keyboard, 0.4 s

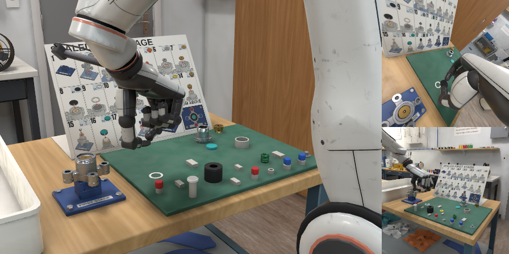R -95 313 805, 0 100 2, 49 -2 87, 11, tips 24 43 155, 25 87 157, 9 63 92, -14 59 82, -31 58 75. Base. Camera 406, 0 32 95, 100 0 0

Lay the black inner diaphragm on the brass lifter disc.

> a77 r14 s48 q5 x11
